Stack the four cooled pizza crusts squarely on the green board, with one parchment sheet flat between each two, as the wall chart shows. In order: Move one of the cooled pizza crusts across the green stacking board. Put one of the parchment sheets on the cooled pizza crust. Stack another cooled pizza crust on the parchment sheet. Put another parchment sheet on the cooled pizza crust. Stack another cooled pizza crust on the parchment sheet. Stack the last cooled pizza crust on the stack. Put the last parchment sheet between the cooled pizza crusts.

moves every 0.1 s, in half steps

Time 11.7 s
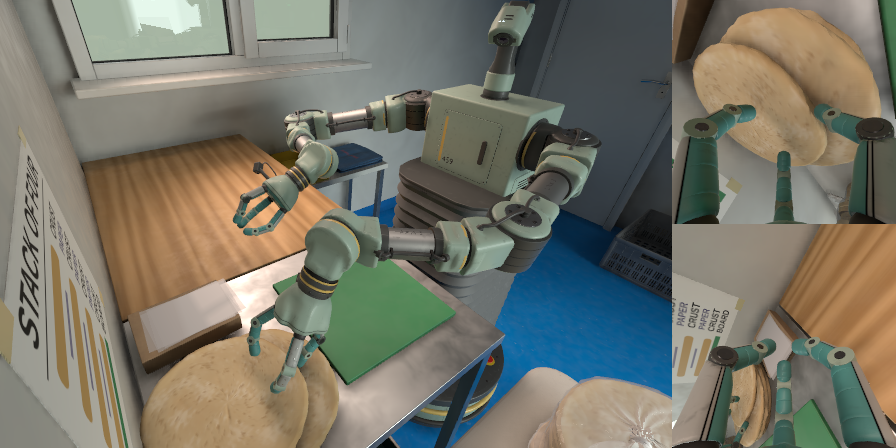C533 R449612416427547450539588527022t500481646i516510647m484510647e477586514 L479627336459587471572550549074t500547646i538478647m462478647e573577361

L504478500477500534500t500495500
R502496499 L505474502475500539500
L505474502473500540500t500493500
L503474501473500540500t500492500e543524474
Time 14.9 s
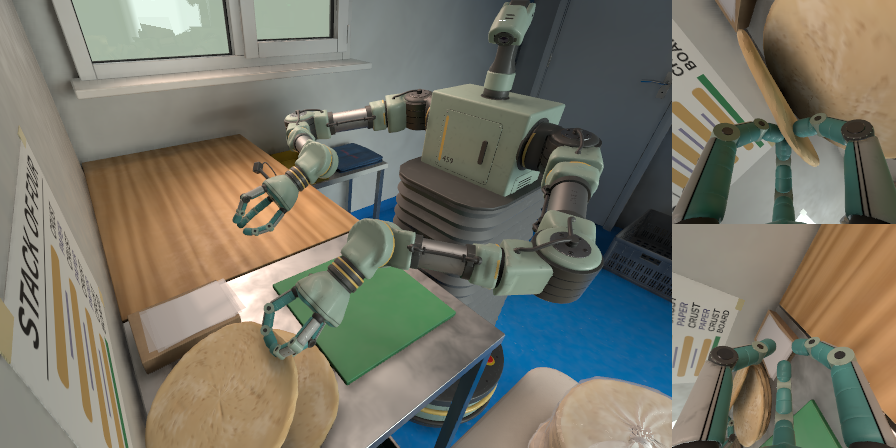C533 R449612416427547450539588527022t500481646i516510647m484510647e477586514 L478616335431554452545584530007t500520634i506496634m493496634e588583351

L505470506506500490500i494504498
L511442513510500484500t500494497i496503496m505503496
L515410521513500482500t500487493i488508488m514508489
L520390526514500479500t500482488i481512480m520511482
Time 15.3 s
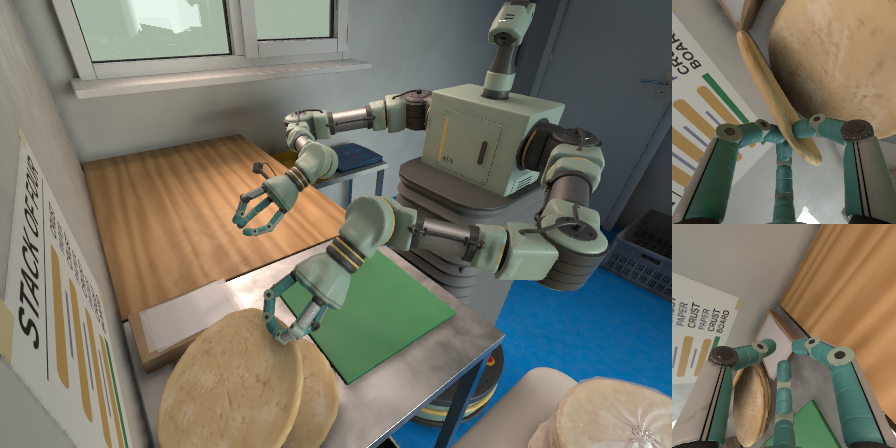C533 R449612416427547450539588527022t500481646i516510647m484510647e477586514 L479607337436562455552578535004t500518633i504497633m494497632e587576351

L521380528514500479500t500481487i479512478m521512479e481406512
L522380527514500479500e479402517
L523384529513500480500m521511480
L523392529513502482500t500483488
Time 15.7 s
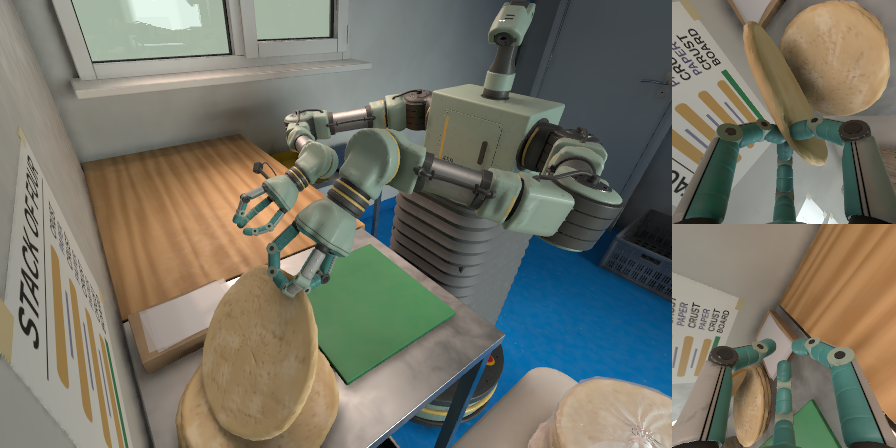C533 R449612416427547450539588527022t500481646i516510647m484510647e477586514 L483587341444573461560568541002t500516632i504498632m494498632e585560352

L521414528510506484500i479512479
L519438529507512487500
L519458533505522488500m522511479
L521466541504532491500
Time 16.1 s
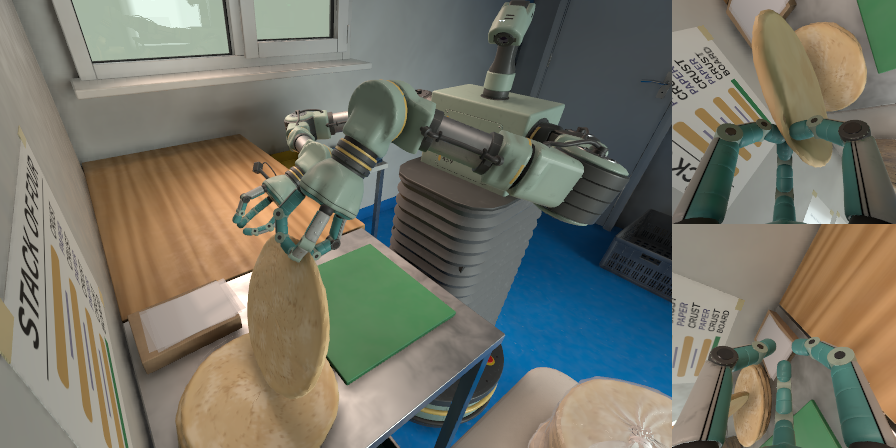C533 R449612416427547450539588527022t500481646i516510647m484510647e477586514 L486577347447579469569561538002t500515632i504498633m494498632e584551355

L524478553503538492500
L529492566502540495500
L533504584502540495500
L537510596501540497500
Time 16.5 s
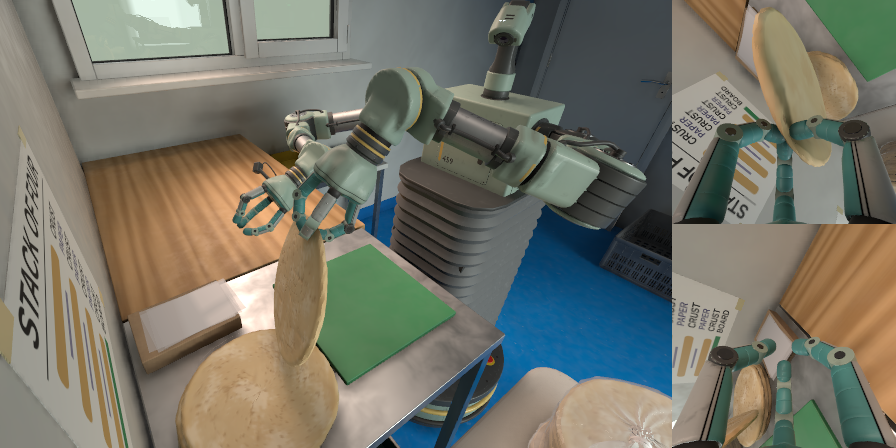C533 R449612416427547450539588527022t500481646i516510647m484510647e477586514 L490576359445582483579558521002t500515632i504498633m494498632e588550353

L538510606501542497500
L540510612501542497500
L541510614500542496500
L540510607500540496500
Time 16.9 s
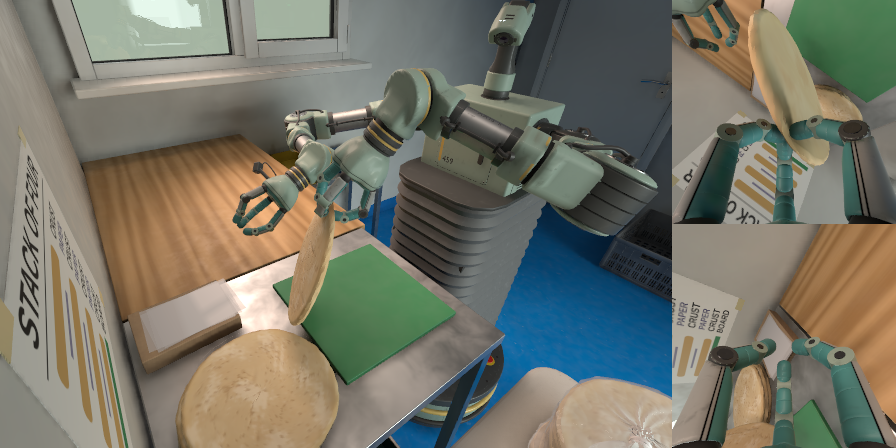C533 R449612416427547450539588527022t500481646i516510647m484510647e477586514 L497579379444583497583556500001t500515632i504498633m494498632e590552351

L535510597502542495500
L530508581502542495500
L523506564502542495500
L518504549501542497500
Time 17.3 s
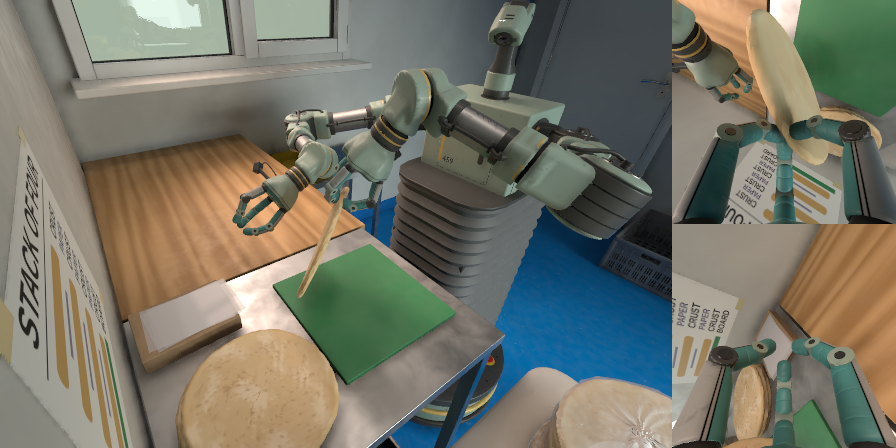C533 R449612416427547450539588527022t500481646i516510647m484510647e477586514 L502581393447584511582554480001t500515632i504498633m494498632e590553351

L515500535501542497500
L512500523501538497500
L506498513501526497500
hold
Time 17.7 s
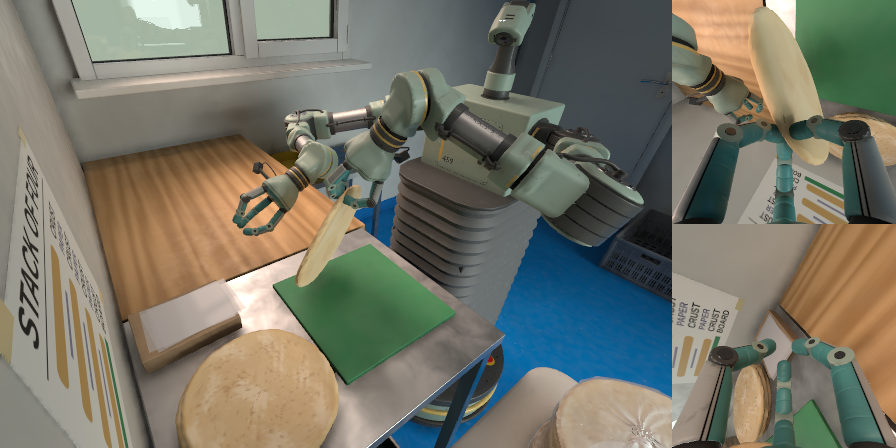C533 R449612416427547450539588527022t500481646i516510647m484510647e477586514 L503581397452585522577553464001t500515632i504498633m494498632e588556351

hold
hold
hold
hold
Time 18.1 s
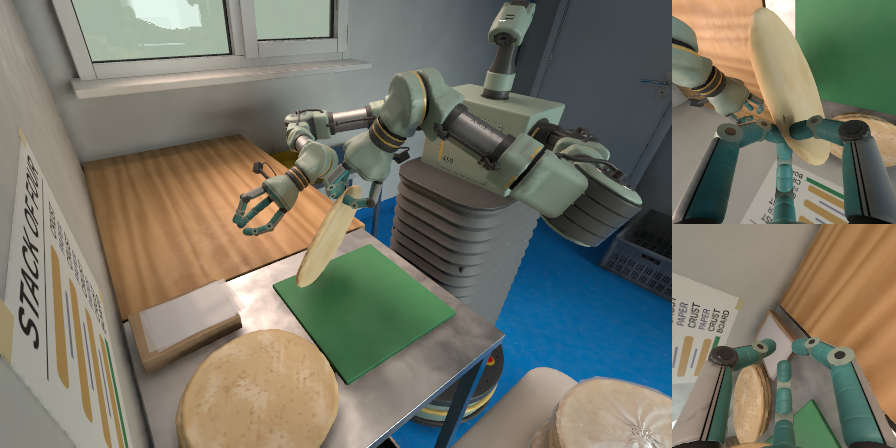C533 R449612416427547450539588527022t500481646i516510647m484510647e477586514 L503581397452585522577553463001t500515632i504498633m494498632e588556351

hold
hold
hold
hold
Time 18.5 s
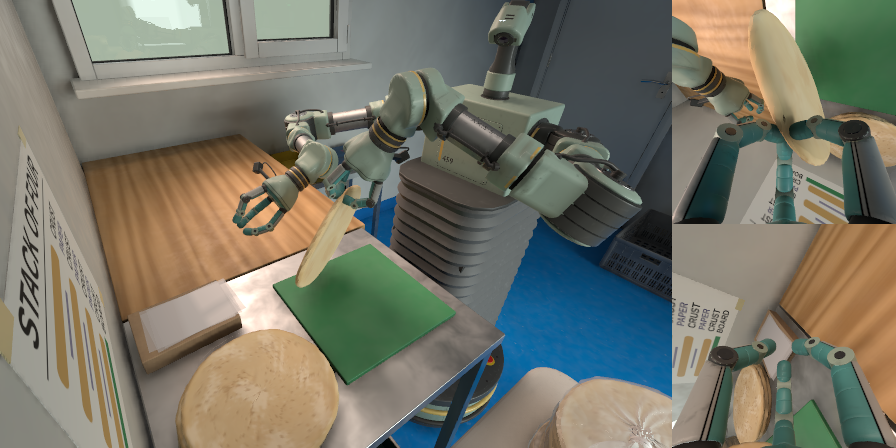C533 R449612416427547450539588527022t500481646i516510647m484510647e477586514 L503581397452585522577553463001t500515632i504498633m494498632e588556351

hold
hold
hold
hold
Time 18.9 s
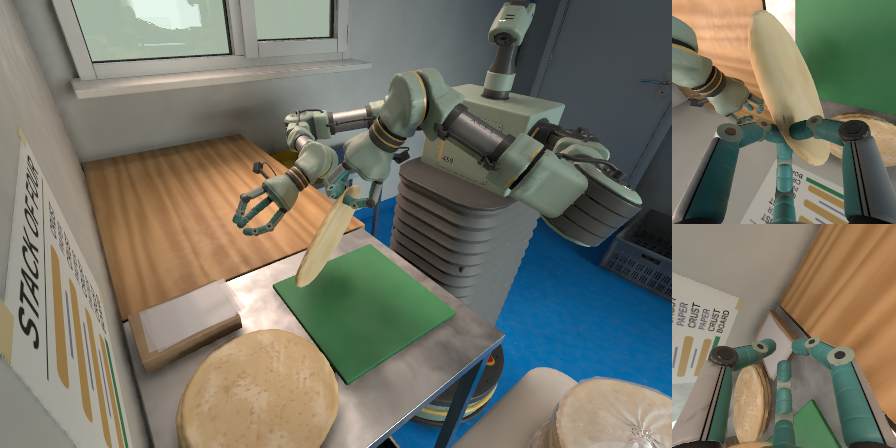C533 R449612416427547450539588527022t500481646i516510647m484510647e477586514 L503581397452585522577553463001t500515632i504498633m494498632e588556351

L504498500
L505512493
L511528486
L532538475
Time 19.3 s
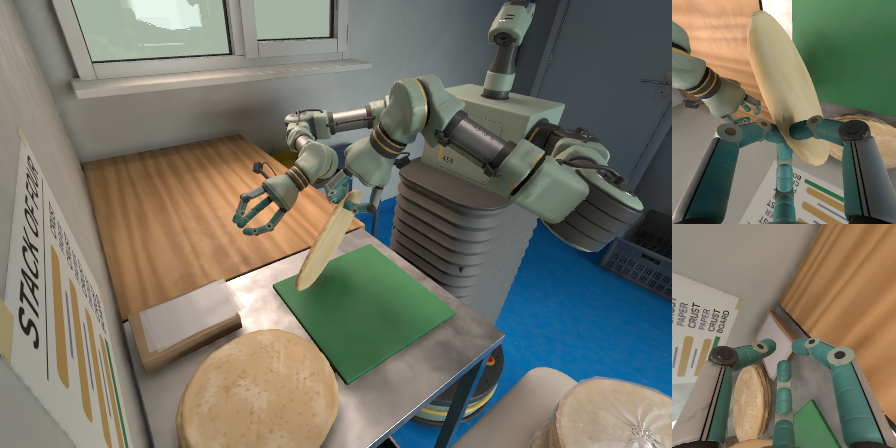C533 R449612416427547450539588527022t500481646i516510647m484510647e477586514 L504585396452585522577553463001t500515632i504498633m494498632e589558350

L555538468499500498500
L577540462496500493500
L588546461495502489500
L586558462493502486500
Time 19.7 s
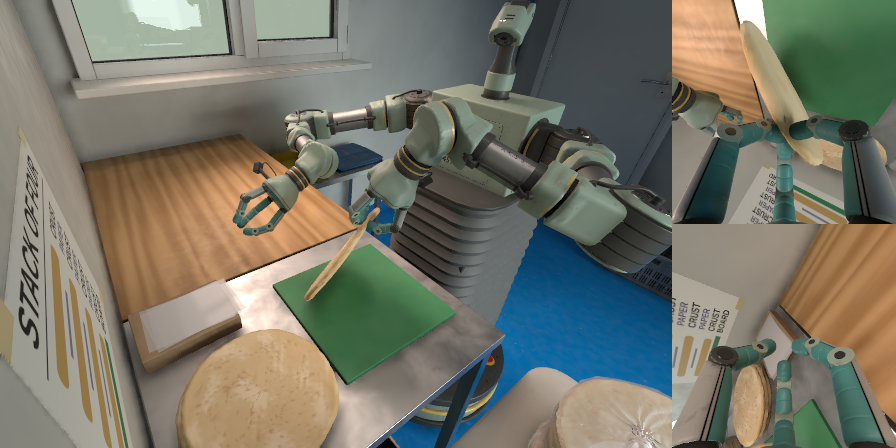C533 R449611416427547450539588527022t500481646i516510647m484510647e477586514 L517593389456587521579549462001t500515632i504498633m494498632e599562345

L580566464492500484500e558532478
L571574467494500483500t500483488e546540484
L564580472494500483500
L556588474494500487500
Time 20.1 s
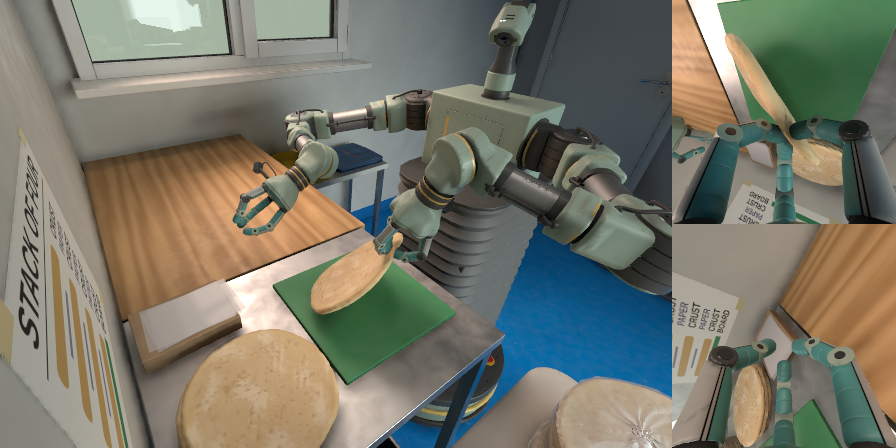C533 R449611416427547450539588527022t500481646i516510647m484510647e477586514 L529606383464592517583540460001t500515633i504498633m495498632e609568341

L552592479m522511479
L543598483498500496500
L536600487
L526596489
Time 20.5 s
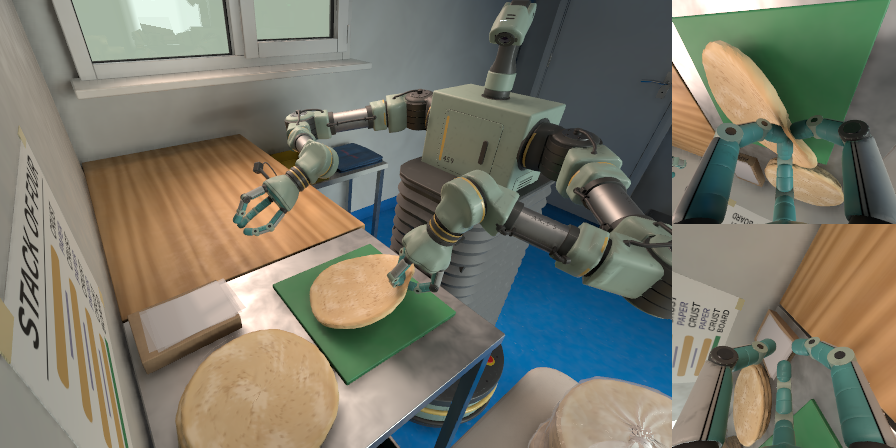C533 R449611416427547450539588527022t500481646i516510647m484510647e477586514 L536624379466593516584538460001t500516633i505498632m495498632e618578340

L519588493
L513574496
R504500498 L510560497m521511480
R510516475 L506534499t500487490i486507486m514507487
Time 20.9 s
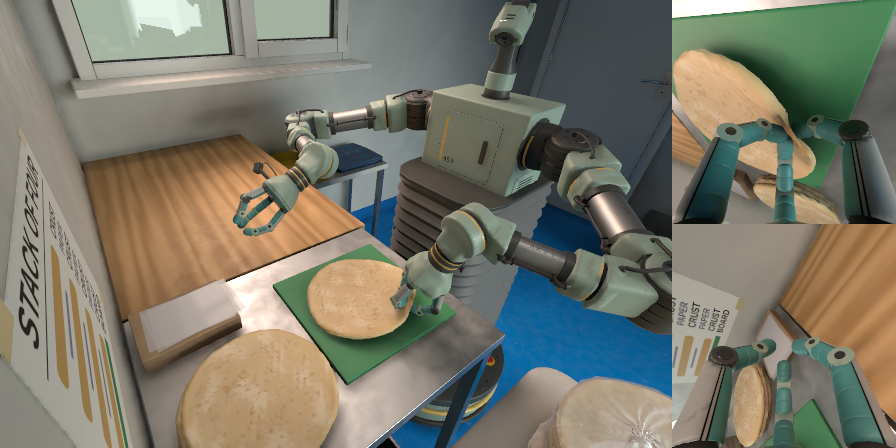C533 R449612416427547450539588527022t500481646i516510647m484510647e477586514 L539636378466593516583538460002t500517634i505499632m495499632e623587340

R517536449500496500500 Lt500491495i497501495m504501496
R524550428500494500500 L503498501t500504498i513491500m488491501
R525554425500494500500 L506494499t500496498i508495501m493495502
R522550437 L521492496t500504497i516491502m484491502
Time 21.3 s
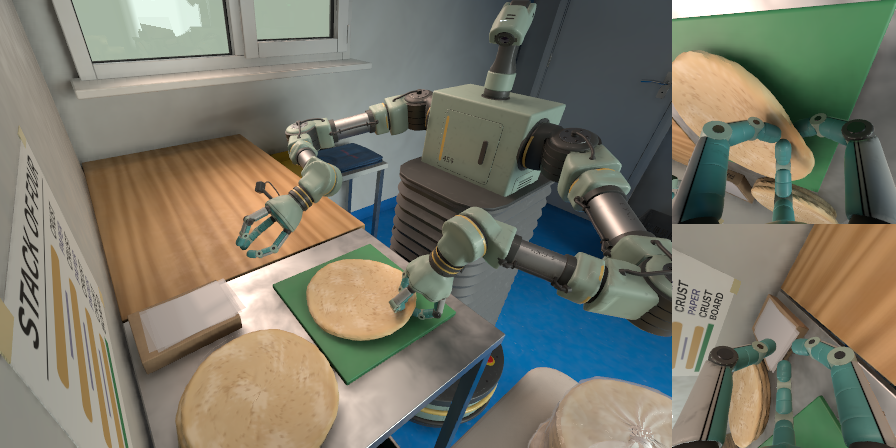C533 R453620404429547448538588528022t500481646i516510647m484510647e479591504 L540637378466593516584538460013t500519634i511493631m490493631e624588340

R517540453498496501500 L535492494t500513499i522488502m478488502
R515536463 L547496487t500517497i524487501m475487501
R515534468 L548500485t500516497i519490499m482491500
R513536467500498500500 L530504489t500505499i503498500m496499500
